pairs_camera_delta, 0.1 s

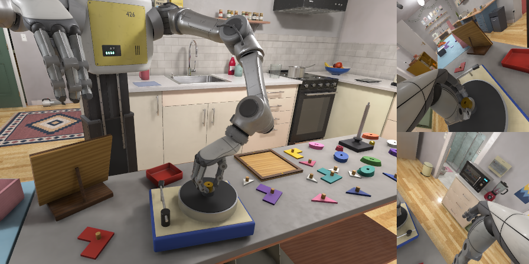R -218 -79 395, -3 93 37, 66 30 -69, 104, tips 9 -10 133, 25 112 135, 7 113 135, -11 113 131. L 29 145 664, -3 93 37, 94 -10 32, 23, tips 15 -30 134, 24 -70 135, 7 -68 136, -11 -69 131. Camera 504, 3 -93 -37

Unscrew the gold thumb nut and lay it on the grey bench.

R: position x=+0 y=+0 z=+0 | L: position x=+0 y=+0 z=+0 rotation rx=+0.2 ry=-4.6 rz=-1.8 grip=-2 thumb thumb_x=+0 thumb_y=+2 thumb_z=+0 index index_x=+0 index_y=+4 index_z=+0 middle middle_x=+0 middle_y=+5 middle_z=+0 ring ring_x=+0 ring_y=+5 ring_z=+0
